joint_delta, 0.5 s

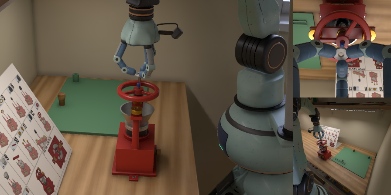R joints -38 5 101 -6 68 -20, 338 255 263, -1 -1 -100, 50 86 -1, 18, tips 0 -18 133, 14 8 133, -15 8 133. Torso joints 269. Base. Camera 312 1267 692, 0 -90 -44, -100 -3 4

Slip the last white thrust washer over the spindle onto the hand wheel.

R509512535510442491485t500503498i495498497m505498497
